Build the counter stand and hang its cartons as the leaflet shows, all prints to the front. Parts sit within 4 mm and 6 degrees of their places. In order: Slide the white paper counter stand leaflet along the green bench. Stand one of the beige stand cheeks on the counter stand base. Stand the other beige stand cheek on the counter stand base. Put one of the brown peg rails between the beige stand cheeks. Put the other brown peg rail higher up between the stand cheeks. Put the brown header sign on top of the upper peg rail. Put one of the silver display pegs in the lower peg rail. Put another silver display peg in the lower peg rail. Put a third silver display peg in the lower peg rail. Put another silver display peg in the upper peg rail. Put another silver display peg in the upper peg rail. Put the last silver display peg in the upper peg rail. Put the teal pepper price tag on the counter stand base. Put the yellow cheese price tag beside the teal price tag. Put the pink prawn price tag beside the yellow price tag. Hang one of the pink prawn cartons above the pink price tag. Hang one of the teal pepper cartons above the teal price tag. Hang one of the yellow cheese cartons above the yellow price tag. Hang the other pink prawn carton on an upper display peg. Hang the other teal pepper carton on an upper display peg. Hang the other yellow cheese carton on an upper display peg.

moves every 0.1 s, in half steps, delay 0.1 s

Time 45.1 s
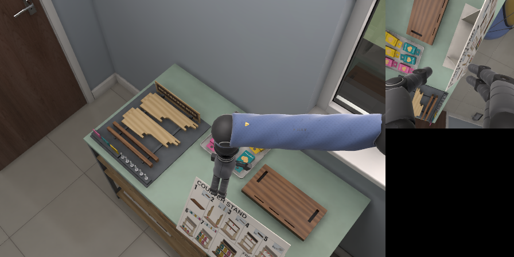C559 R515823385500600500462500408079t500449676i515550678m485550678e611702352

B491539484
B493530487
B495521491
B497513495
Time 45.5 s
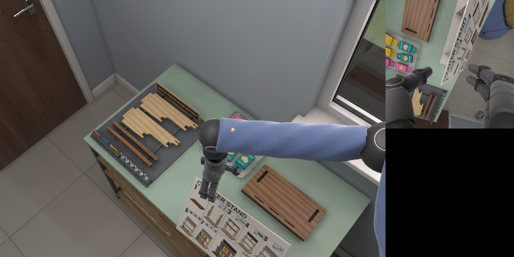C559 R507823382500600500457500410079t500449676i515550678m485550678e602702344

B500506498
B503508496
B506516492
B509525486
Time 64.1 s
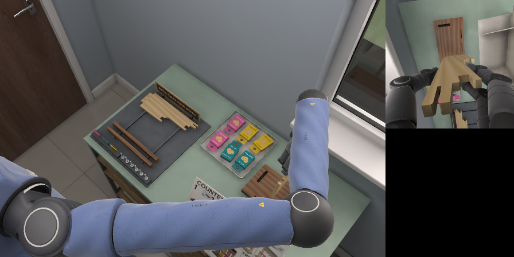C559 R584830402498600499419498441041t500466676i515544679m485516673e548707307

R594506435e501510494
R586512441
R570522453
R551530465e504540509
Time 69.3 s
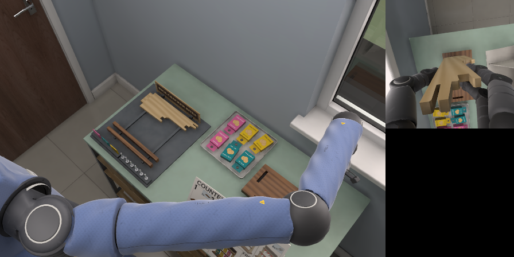C559 R614843384506599490419499442041t500466676i515544679m485516673e549715311

hold
hold
hold
hold
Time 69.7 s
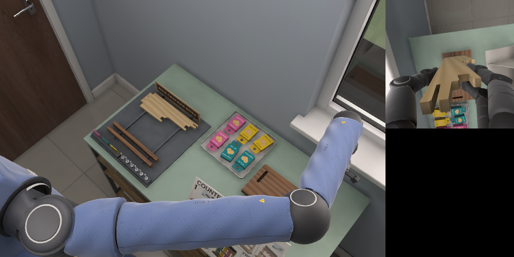C559 R614843384505599489419498442041t500466676i515544679m485516673e549715312

R496494498
hold
hold
R496496498
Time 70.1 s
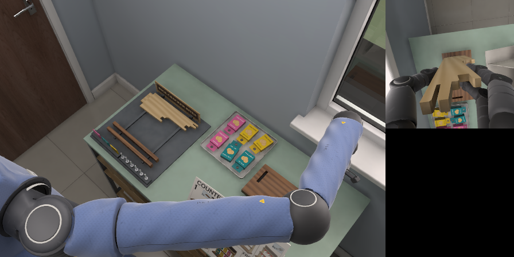C559 R614843383505599489419498442041t500466676i515544679m485516673e549715312

R496500498502500499500
R496504498
R496506498
R497506500
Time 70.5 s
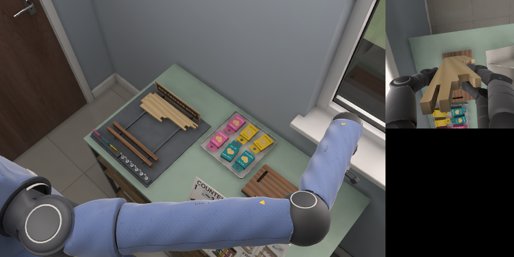C559 R614844383506599490419499442041t500466676i515544679m485516673e549715311

R497506500
R496504498
R496504498
R498504497
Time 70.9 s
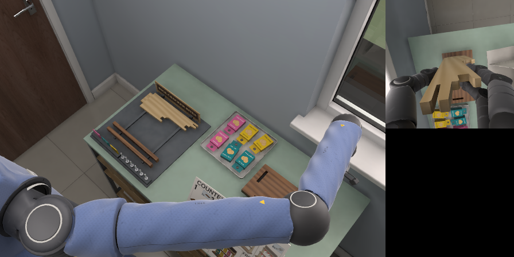C559 R614846383506599490419499442041t500466676i515544679m485516673e549716312

R499506498
R499506498
R496506498
R496504498
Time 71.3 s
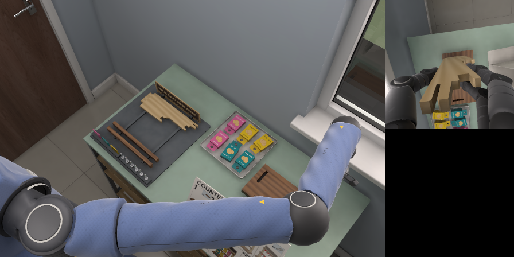C559 R614849383506599490419499442041t500466676i515544679m485516673e549717312

R498504497
R498504497
R496502498
hold
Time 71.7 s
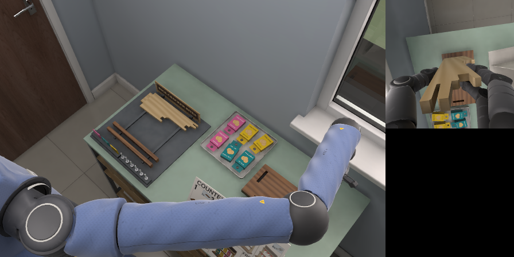C559 R614851383506599490419499442041t500466676i515544679m485516673e549718312

hold
hold
R497496500
hold
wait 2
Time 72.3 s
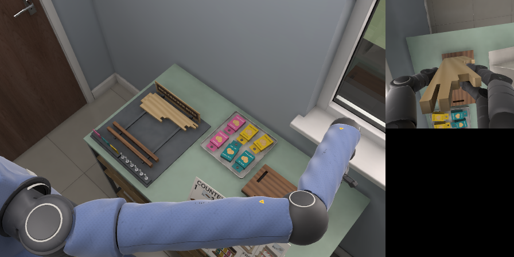C559 R614851383506599490419499442041t500466676i515544679m485516673e549718313

R496498498t500512497i500479496
R496500498t500502500i500496500
Rt500499500i500501500m500501500
R497500500t500497500i500502500m500503500
Rt500497500i500503500m500504501
Rt500494500i500505500m500511502
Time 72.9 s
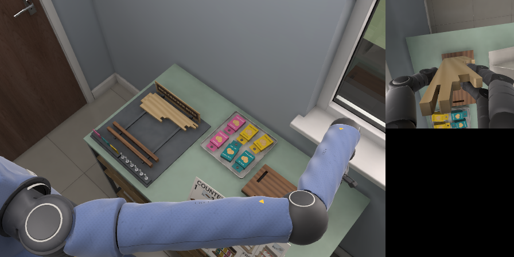C559 R614851383506599490419499442046t500463676i515547679m485518673e549718313

Rt500488500i500512499m500524503
Ri500508499m500524503
Ri500502499m500518502
Ri500496500
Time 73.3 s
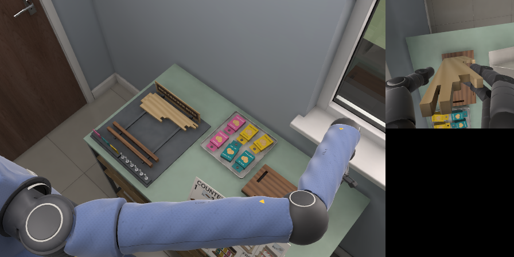C559 R614851383506599490419499442074t500452676i515556678m485541677e549718313

Ri500494500m500504501
Ri500494500
hold
Ri500497500
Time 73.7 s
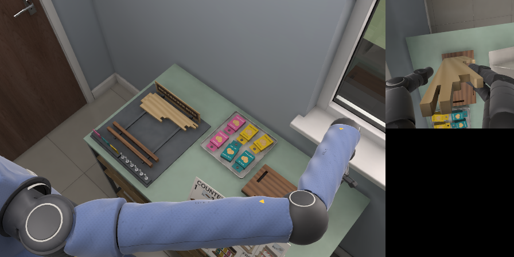C559 R614851383506599490419499442075t500451676i515550678m485547678e549718313

hold
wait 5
R497476500t500493500i500506500m500507500
R497452500t500485500i500515500m500515500
R497422500t500479500i500522500m500522500
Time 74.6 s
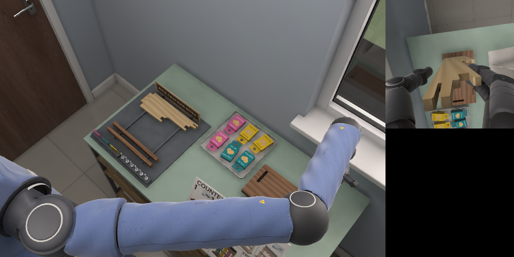C559 R614848383506599490419499442081t500447676i515551678m485551678e549718312

R497404500t500477500i500523500m500523500
R494392505500500500500i500516500m500517500
R486400511501500502500t500491500e497464502
R458442531504500505500t500496500e498480511
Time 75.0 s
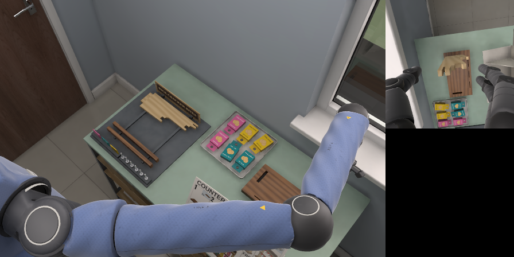C559 R614829384506599491419500442131t500423677i515576679m485577679e549711307

R428490551506500508500e500500517
R414520561507500510500t500499500e501514519
R411526561508500511500t500501500e502518516
R412526560510500510500t500501500e503520520
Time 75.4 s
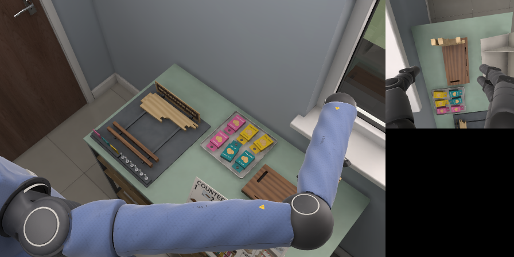C559 R600828395501600495419498442135t500420677i515577679m485578679e548708308

R410528559511500512500e502520516
R410528559511500512500
R410528559511500512500
R414526562511500512500
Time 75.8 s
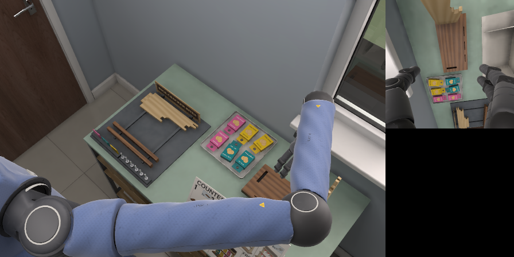C559 R582834408494600502419497442135t500421677i515577679m485578679e549712310

R412528560511500512500
R411528561511500512500e500522530
R411528561510500510500e502520526
R411526561512500509500e500522527
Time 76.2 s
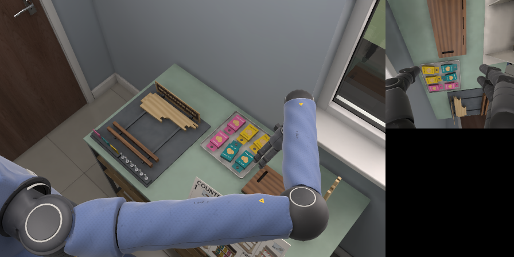C559 R565840421487599509419495441135t500421677i515577679m485578679e549716314

R410528559511500512500
R411526561511500512500
R411530561511500512500
R412528560513500510500
